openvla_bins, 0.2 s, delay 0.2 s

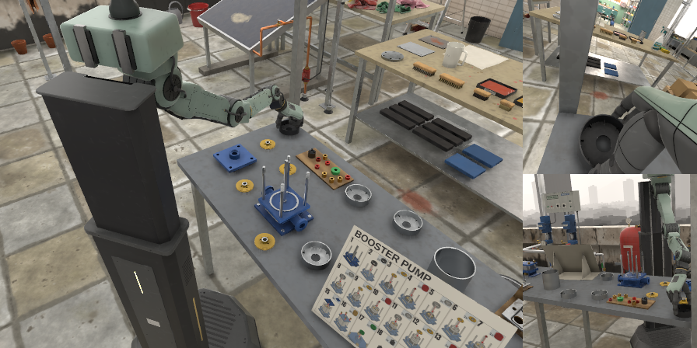R 137 -238 1830, -8 57 82, 98 -10 16, 64, tips 19 1 149, 19 113 150, 8 53 77, -13 50 68. Base. Camera 1049, 0 -76 -65

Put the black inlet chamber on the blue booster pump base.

128 116 117 128 128 128 109 128 128 128 128 128 128 128 128 128 128 128 128 128 128 128
